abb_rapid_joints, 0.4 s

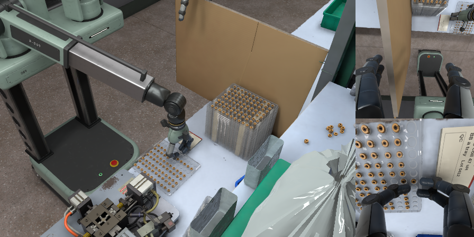R joints -18 74 267 -2 -70 -72, 701 32 10, 8 0 -100, 0 100 0, 13, tips 0 -16 129, 12 17 132, -12 10 129. L joints 18 115 128 0 -115 72, 523 323 425, 0 0 -100, 0 -100 0, 126, tips 0 75 145, 12 -74 147, -12 -74 147. Torso joints 678. Camera 1249 -600 1034, -47 53 -71, 75 66 -1
T_ROB_R: MoveAbsJ [-17.7,74.5,267.2,-1.7,-70.0,-71.8], vmax, fine, tool0;
T_ROB_R: g_MoveTo 12.7;
T_ROB_R: Set_thumb [0.0,-16.2,129.2];
T_ROB_R: Set_index [11.5,16.8,131.8];
T_ROB_R: Set_middle [-11.5,10.4,128.9];
T_ROB_L: MoveAbsJ [17.9,115.1,128.0,0.0,-115.1,72.1], vmax, fine, tool0;
T_ROB_L: g_MoveTo 126.1;
T_ROB_L: Set_thumb [0.0,75.2,145.4];
T_ROB_L: Set_index [11.5,-74.1,146.5];
T_ROB_L: Set_middle [-11.5,-74.1,146.5];
Set_torso [677.8];

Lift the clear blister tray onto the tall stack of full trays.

T_ROB_R: MoveAbsJ [-17.7,76.5,260.6,-1.7,-71.9,-71.9], vmax, fine, tool0;
T_ROB_R: g_MoveTo 26.9;
T_ROB_R: Set_thumb [0.0,-21.7,129.2];
T_ROB_R: Set_index [11.5,22.5,130.9];
T_ROB_R: Set_middle [-11.5,21.3,130.3];
